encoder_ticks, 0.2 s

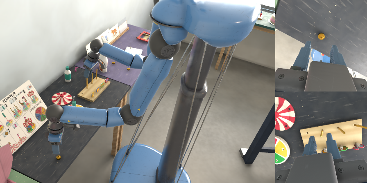R joints 5 -4 108 -3 -91 13, 463 -260 131, 24 -8 -97, -32 -95 0, 26. L joints 12 8 89 2 -96 -6, 482 291 92, 2 -3 -100, 9 -100 3, 46. Torso joints 721. Base. Camera 162 1113 1141, -1 -78 -62, -99 -8 12
2100,2007,3280,2009,1017,2201,26,2179,2136,3066,2067,951,1975,46,721,0,0,2048

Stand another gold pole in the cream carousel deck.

2100,2007,3281,2007,1018,2202,26,2179,2136,3066,2067,951,1976,46,721,0,0,2048
